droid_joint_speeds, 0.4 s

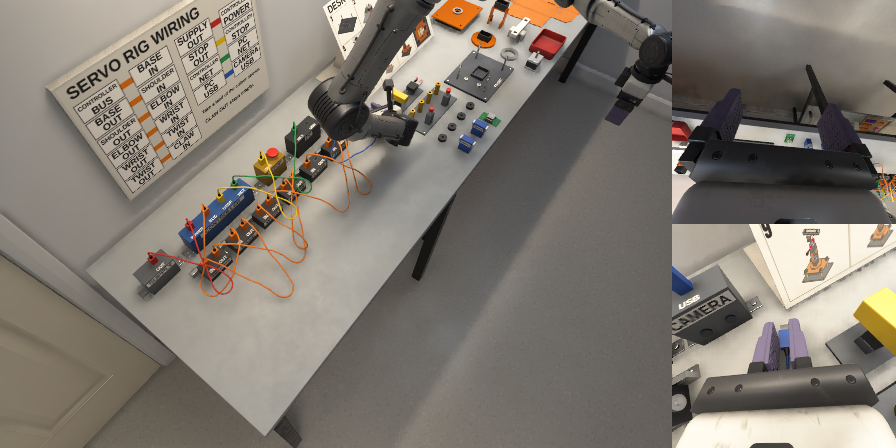R joints -21 28 -69 83 66 -65 56, -176 -89 804, -83 38 -40, 42 91 0, 15. L joints 11 25 -32 104 27 -99 36, 403 198 944, 0 0 -100, 0 -100 0, 94. Torso joints 572. Base. Camera 338 -916 1760, -32 40 -86, 79 61 0

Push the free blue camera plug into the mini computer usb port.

[-0.04, 0.08, -0.03, 0.22, -0.18, 0.03, 0.18, 1.00, 0.00, 0.00, 0.00, 0.00, 0.00, 0.00, 0.00, 0.00, 0.000, 0.000, 0.000, 0.000]
